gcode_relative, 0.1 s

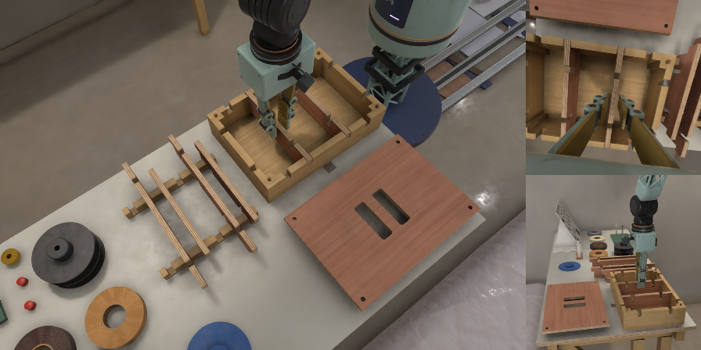R 691 176 901, 0 0 -100, 100 0 0, 25. Camera 997 595 1659, -24 -39 -89, -81 59 -4

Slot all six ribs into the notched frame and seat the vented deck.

G91 G1 X-0.1 Y0.2 Z3.9
